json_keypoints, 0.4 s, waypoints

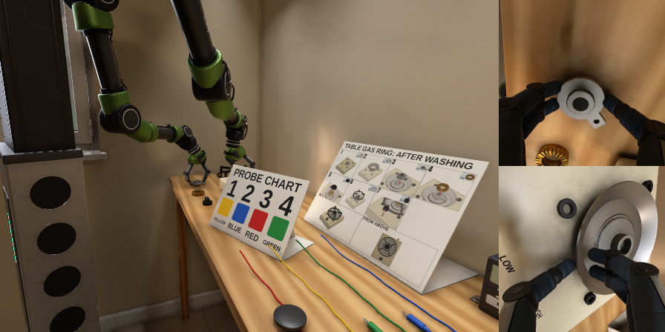R 613 95 85, 43 -26 -86, 75 -43 50, 15, tips 0 -17 145, 12 16 146, -12 15 146. L 526 358 26, -2 1 -100, 96 -27 -2, 48, tips 0 33 145, 12 -32 146, -12 -33 146. Base. Camera -200 -732 359, 69 70 -19, 71 -70 1
{"right": {"points": [561.2, 125.6, 188.8, 600.0, 102.6, 76.2, 626.5, 87.3, 94.0], "thumb": [0.0, -17.0, 145.2], "index": [11.5, 15.5, 146.2], "middle": [-11.5, 15.4, 146.1]}, "left": {"points": [529.0, 357.1, 145.8, 559.0, 348.7, 25.0, 493.4, 367.0, 26.7], "thumb": [0.0, 32.8, 145.1], "index": [11.5, -31.6, 146.4], "middle": [-11.5, -33.1, 146.4]}, "base": [0.0, 0.0, 0.000]}

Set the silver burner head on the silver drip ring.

{"right": {"points": [547.8, 119.2, 230.5, 579.1, 101.9, 112.7, 620.7, 77.5, 140.4], "thumb": [0.0, -30.0, 145.2], "index": [11.5, 29.5, 146.2], "middle": [-11.5, 29.4, 146.1]}, "left": {"points": [532.9, 350.1, 189.0, 555.3, 343.2, 68.3, 504.5, 358.3, 69.7], "thumb": [0.0, 19.9, 142.4], "index": [11.5, -21.5, 144.4], "middle": [-11.5, -22.1, 144.4]}}
